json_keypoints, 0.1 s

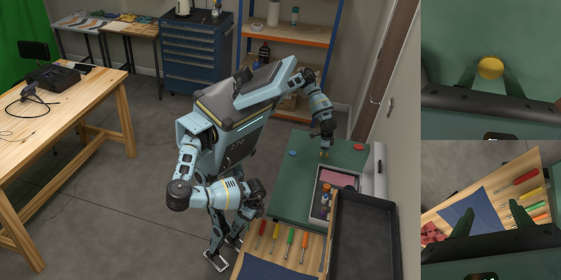R 392 -245 978, 1 0 -100, -21 98 0, 70. L 269 541 837, 8 4 -100, -47 88 0, 50. Base. Camera 959 -985 2192, -58 51 -63, 66 75 0
{"right": {"points": [391.7, -245.7, 1098.1, 402.0, -289.0, 978.0, 382.8, -201.6, 978.2]}, "left": {"points": [259.6, 535.6, 956.4, 252.7, 571.8, 837.0, 285.2, 510.2, 836.8]}, "base": [0.0, 0.0, 0.000]}

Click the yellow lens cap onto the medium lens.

{"left": {"points": [260.0, 535.3, 961.9, 255.0, 567.9, 842.5, 283.7, 513.4, 842.3]}, "base": [0.1, -0.1, 0.000]}
